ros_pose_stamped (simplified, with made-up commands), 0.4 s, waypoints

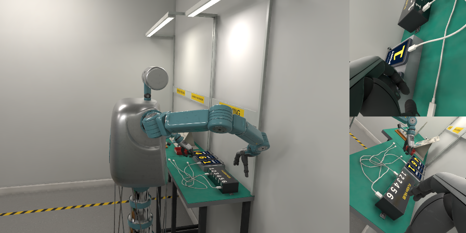R 488 -231 211, 0 12 -99, 1 99 12, 96, tips 15 -12 123, 21 106 124, 4 106 125. L 401 390 49, 23 12 -96, -74 67 -9, 4, tips 18 -33 106, 18 -61 107, 6 -43 74. Base. Camera -129 -1305 706, 23 95 -19, 97 -23 2
right_pose: {position: {x: 0.4884, y: -0.2307, z: 0.2108}, orientation: {x: 0.004, y: 0.998, z: 0.059, w: 0.000}}
right_gripper: {position: 0.0960}
right_thumb: {thumb_x: 0.0150, thumb_y: -0.0120, thumb_z: 0.1231}
right_index: {index_x: 0.0212, index_y: 0.1056, index_z: 0.1242}
right_middle: {middle_x: 0.0040, middle_y: 0.1063, middle_z: 0.1253}
left_pose: {position: {x: 0.4014, y: 0.3895, z: 0.0488}, orientation: {x: -0.405, y: 0.904, z: 0.009, w: 0.133}}
left_gripper: {position: 0.0040}
left_thumb: {thumb_x: 0.0175, thumb_y: -0.0332, thumb_z: 0.1059}
left_index: {index_x: 0.0185, index_y: -0.0610, index_z: 0.1074}
left_middle: {middle_x: 0.0060, middle_y: -0.0432, middle_z: 0.0740}
base: {forward: 0.0000, left: 0.0000, turn_left: 0.000}

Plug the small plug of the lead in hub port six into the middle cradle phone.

right_pose: {position: {x: 0.4885, y: -0.2308, z: 0.2110}, orientation: {x: 0.004, y: 0.998, z: 0.059, w: 0.000}}
left_pose: {position: {x: 0.3987, y: 0.3948, z: 0.0549}, orientation: {x: -0.592, y: 0.806, z: -0.001, w: -0.001}}
left_gripper: {position: 0.0041}
left_thumb: {thumb_x: 0.0176, thumb_y: -0.0331, thumb_z: 0.1059}
left_index: {index_x: 0.0180, index_y: -0.0609, index_z: 0.1076}
left_middle: {middle_x: 0.0057, middle_y: -0.0432, middle_z: 0.0743}
base: {forward: 0.0001, left: 0.0000, turn_left: 0.000}
